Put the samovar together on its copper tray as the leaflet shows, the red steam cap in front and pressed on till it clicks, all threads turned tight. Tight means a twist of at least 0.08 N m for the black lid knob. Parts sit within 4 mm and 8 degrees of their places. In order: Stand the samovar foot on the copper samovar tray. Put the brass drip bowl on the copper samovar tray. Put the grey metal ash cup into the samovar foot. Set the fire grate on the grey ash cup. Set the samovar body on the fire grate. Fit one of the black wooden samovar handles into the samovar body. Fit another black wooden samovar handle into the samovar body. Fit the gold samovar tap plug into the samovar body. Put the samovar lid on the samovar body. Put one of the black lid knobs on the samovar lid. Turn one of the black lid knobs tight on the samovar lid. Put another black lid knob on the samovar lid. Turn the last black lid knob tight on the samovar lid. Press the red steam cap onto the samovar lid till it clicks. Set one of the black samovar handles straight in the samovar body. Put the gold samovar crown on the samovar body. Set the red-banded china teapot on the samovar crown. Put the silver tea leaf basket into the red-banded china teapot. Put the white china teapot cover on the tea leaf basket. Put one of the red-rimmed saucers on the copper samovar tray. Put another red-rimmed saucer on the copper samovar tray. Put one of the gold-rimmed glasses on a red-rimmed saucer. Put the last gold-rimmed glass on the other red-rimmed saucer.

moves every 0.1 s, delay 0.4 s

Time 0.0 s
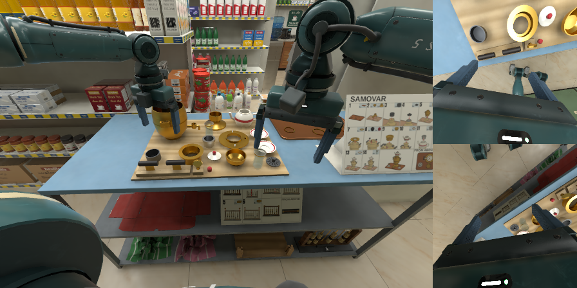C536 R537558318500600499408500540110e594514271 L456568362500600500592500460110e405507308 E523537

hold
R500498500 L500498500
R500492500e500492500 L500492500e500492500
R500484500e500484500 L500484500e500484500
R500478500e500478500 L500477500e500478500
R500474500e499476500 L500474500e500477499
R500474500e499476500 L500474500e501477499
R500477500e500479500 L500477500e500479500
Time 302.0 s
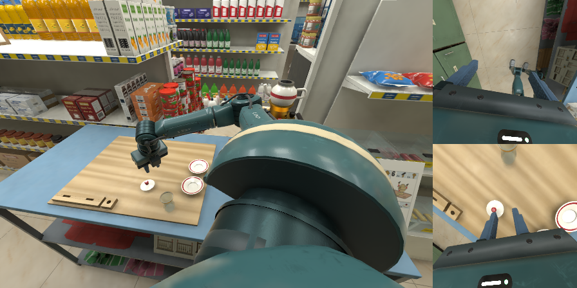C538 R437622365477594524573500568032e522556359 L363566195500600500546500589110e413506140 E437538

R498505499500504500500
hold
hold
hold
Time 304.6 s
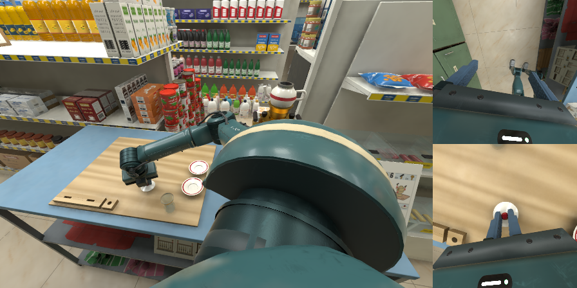C538 R428641361488594532594500535015e505567354 L363568195500600500546500589110e413506140 E437538

hold
hold
R505496502
R512491506
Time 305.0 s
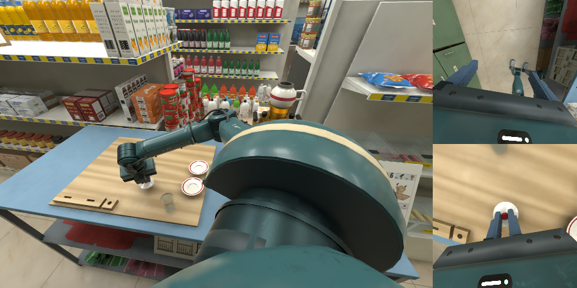C538 R428636361488594532594500535015e506565355 L363568195500600500546500589110e413506140 E437538

R523482510
R533475513
R542468517
R547465518
R549463519
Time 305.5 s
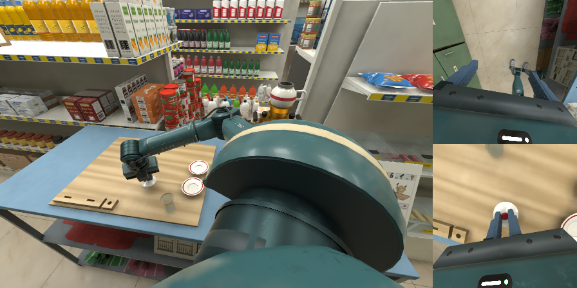C538 R431634362488594532594500535015e509564356 L363568195500600500546500589110e413506140 E437538

R549463519
R549462520
R549463519
R550463519
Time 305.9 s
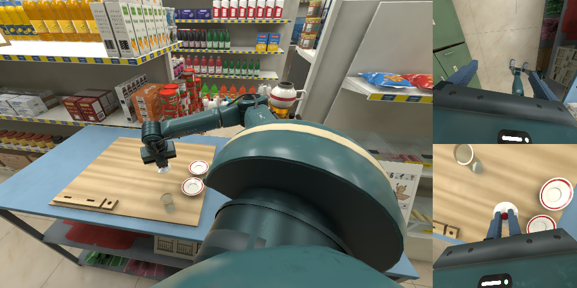C538 R449620369487594532594501535015e527556359 L363568195500600500546500589110e413506140 E437538

R550462520
R549463519
R549463519e538487475
R549463519e535493474
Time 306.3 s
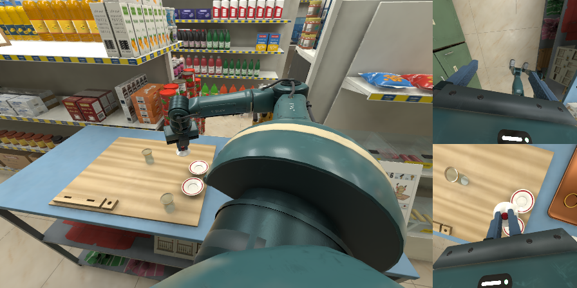C538 R470604377488594532594501535015e548545355 L363568195500600500546500589110e413506140 E437538

R549463520e528494476
R549464520
R549463519
R549463519
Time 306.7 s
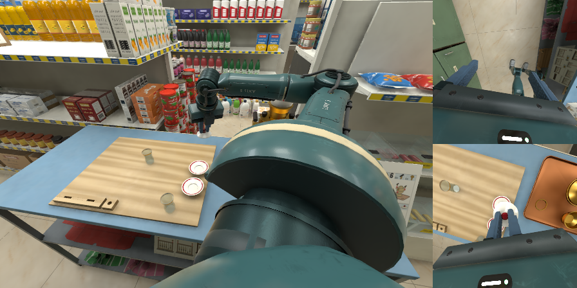C538 R491588385487594531594501535015e567538345 L363568195500600500546500589110e413506140 E437538

R550462520
R549462520e508499490
R549463519e504500495
R549463519500500499500
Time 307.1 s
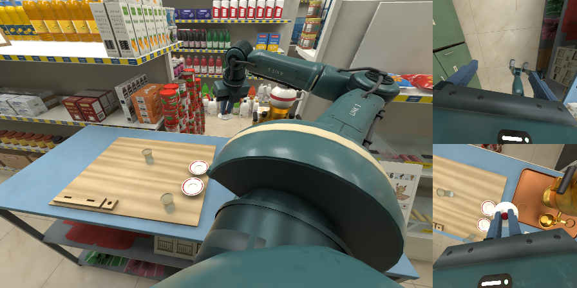C538 R511573393487594531594501535015e578535335 L363568195500600500546500589110e413506140 E437538

R549463519
R550465520
R550467520e495481501
R551474521
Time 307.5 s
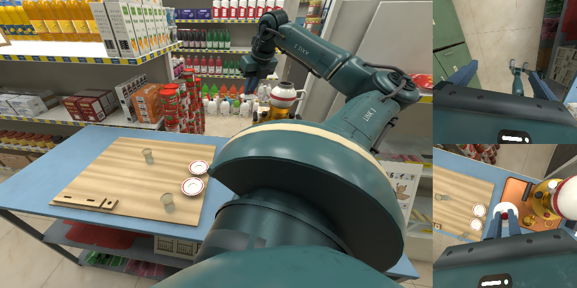C538 R532556401487594531593501535015e582534330 L363568195500600500546500589110e413506140 E437538

R549482520
R538501516
R525517511
R514521506
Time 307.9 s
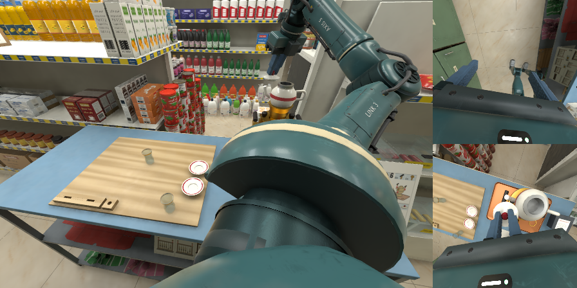C538 R554542409487594531593501536015e580530330 L363568195500600500546500589110e413506140 E437538

R505515502
R500507501
hold
hold
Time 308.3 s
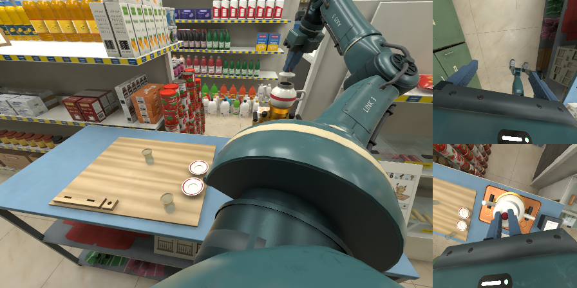C538 R567542415487594532593500536015e579527332 L363568195500600500546500589110e413506140 E437538

R500500500
hold
hold
R500501500
R501503500
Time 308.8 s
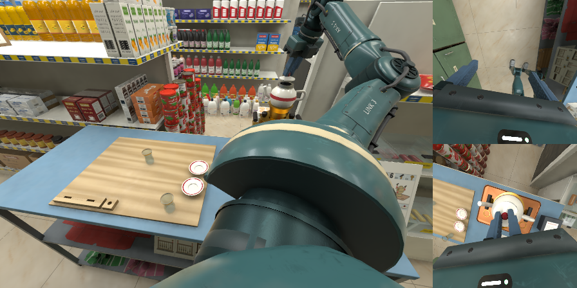C538 R569546415488594532594500535015e580528331 L363568195500600500546500589110e413506140 E437538

R501504500
R501504500
R501505500
R500505499
R500505499
R500506500
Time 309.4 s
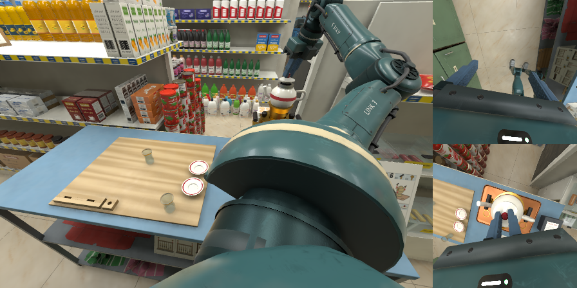C538 R569547416488594532594500535015e580529331 L363568195500600500546500589110e413506140 E437538

R500506500
R500504500
R500503500
R500503500500500500500
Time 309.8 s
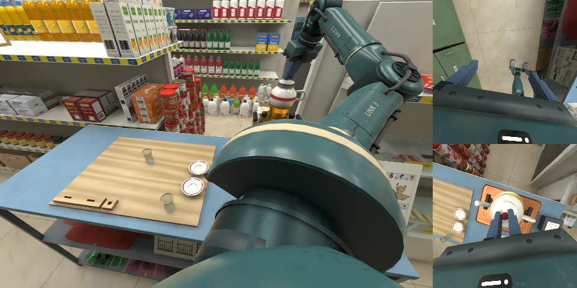C538 R569549415488594532594500535015e581530330 L363568195500600500546500589110e413506140 E437538

R500500500
hold
hold
hold
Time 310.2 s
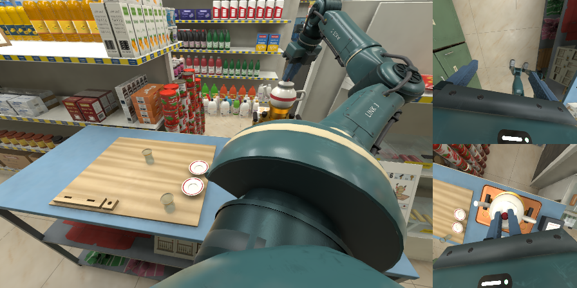C538 R569551416488594533594500535015e581531330 L363568195500600500546500589110e413506140 E437538

hold
hold
R499500501
R499500501500500500510
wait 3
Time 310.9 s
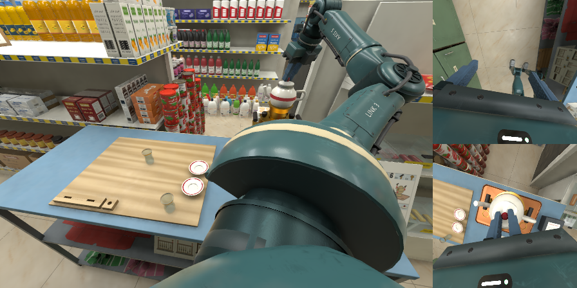C538 R569551415488594532594500535015e581530330 L363568195500600500546500589110e413506140 E437538

R500499500
R500497500
R500494500
R500489500
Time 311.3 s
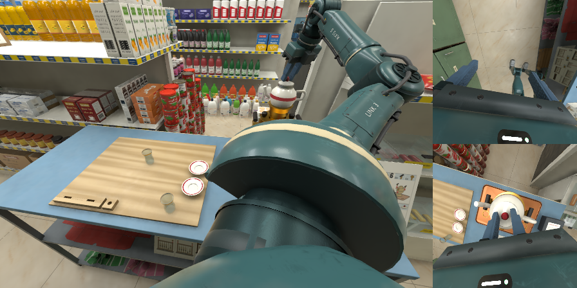C538 R569551416488594532594500535025e581530330 L363568195500600500546500589110e413506140 E437538

R498483499500500500540
R493475494499502500540
R485471488498504499540e496482498
R472488478497505498540e505488489
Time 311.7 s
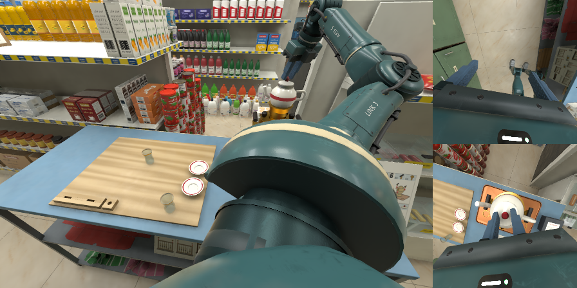C538 R569549416488594532594500535025e581530330 L363568195500600500546500589110e413506140 E437538

R461511470496506498540e512499484
R458529467495506499540
R459536468495506500540
R461540469496506500534
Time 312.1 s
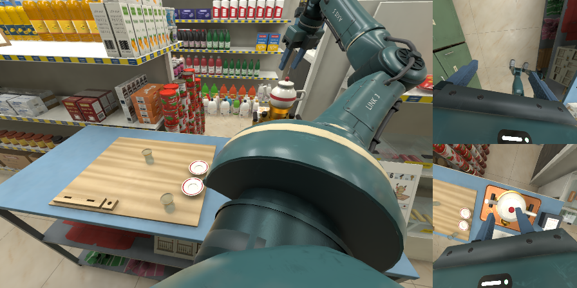C538 R565539412490594531595500532050e579525331 L363568195500600500546500589110e413506140 E437538

R461541470496506500500
R460542472495506500500
R460543475495506500500
R460544478495506500500
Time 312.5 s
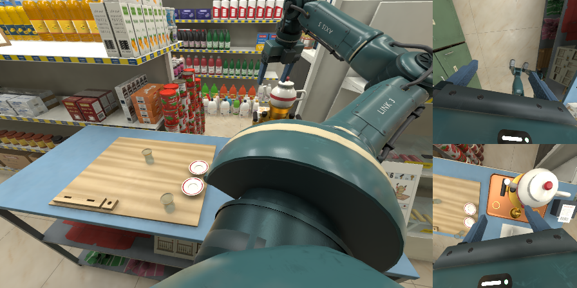C538 R547551399494596526597499523086e584525324 L363568195500600500546500589110e413506140 E437538

R460545481495506500500e489507518
R459545486496506500500
R458546489496506500500
R459547493495506500500
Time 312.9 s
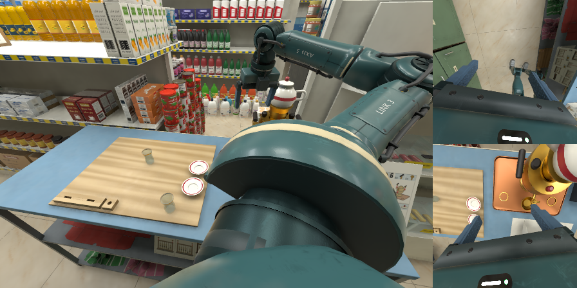C538 R531569387497598520599500514106e585527323 L363568195500600500546500589110e413506140 E437538

R460547497496506500500
R460548501496507500500
R460548504496507501500
R461548506496506501500
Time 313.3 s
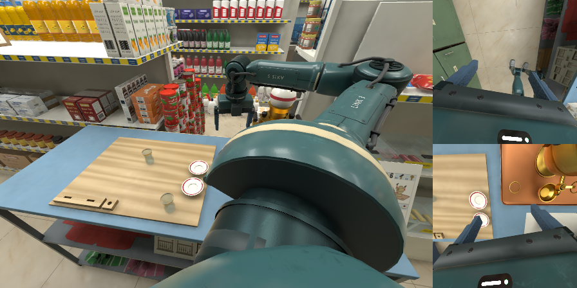C538 R515586382499599515600500506106e578530333 L363568195500600500546500589110e413506140 E437538

R463548506496506500500
R465548506496506500500
R469547505497505501500
R477540504498504501500
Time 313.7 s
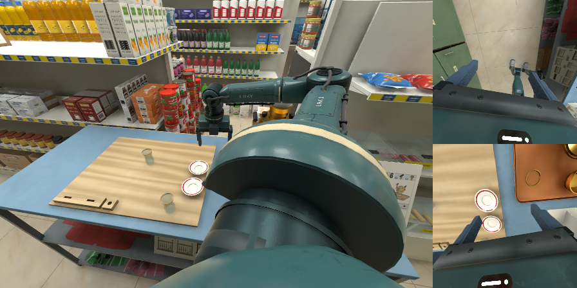C538 R497609382501600507600500495106e565536346 L363568195500600500546500589110e413506140 E437538

R485533503498504501500
R492522502
R497514501499501501500
R499506501500501500500
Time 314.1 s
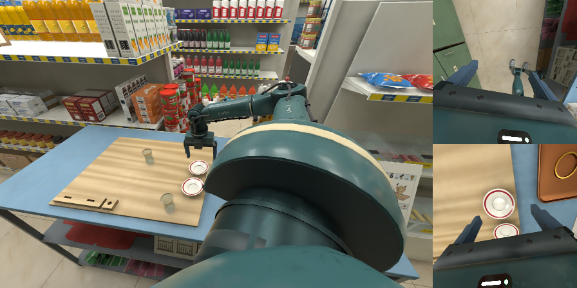C538 R483629384501600502599499487106e549547355 L363568195500600500546500589110e413506140 E437538

hold
hold
hold
hold
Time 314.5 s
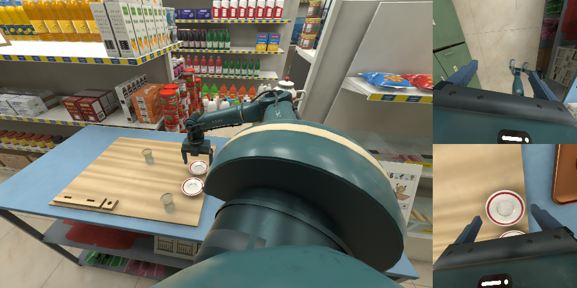C538 R480637385500600499599500484106e542552356 L363568195500600500546500589110e413506140 E437538

R500504500
R500508500500500501500
R500512499
R500512500
R500510500
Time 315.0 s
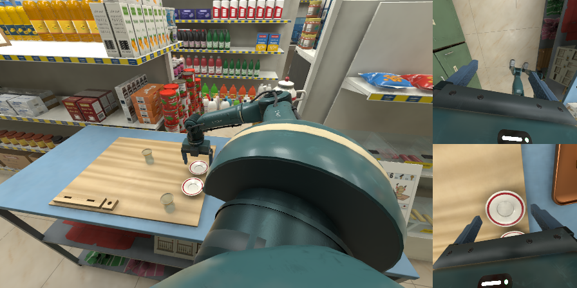C538 R480637385501600500599499483106e542553356 L363568195500600500546500589110e413506140 E437538

R500507500500500500479
hold
hold
hold
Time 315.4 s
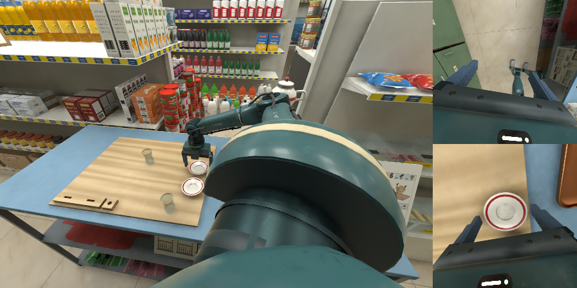C538 R480642385500600500599500483106e541554356 L363568195500600500546500589110e413506140 E437538

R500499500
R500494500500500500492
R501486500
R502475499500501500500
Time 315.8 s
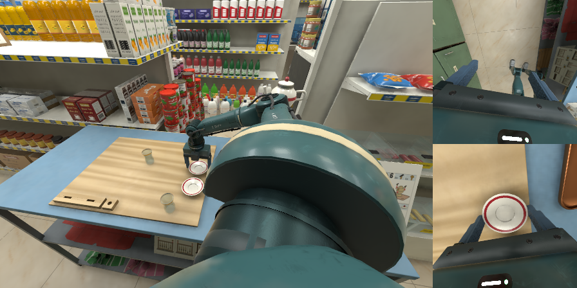C538 R480643385500600500599500483091e540555356 L363568195500600500546500589110e413506140 E437538

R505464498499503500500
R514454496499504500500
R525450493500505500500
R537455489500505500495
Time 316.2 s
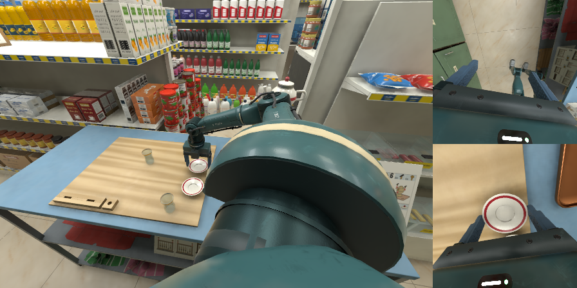C538 R480639385500600500599500483092e542554356 L363568195500600500546500589110e413506140 E437538

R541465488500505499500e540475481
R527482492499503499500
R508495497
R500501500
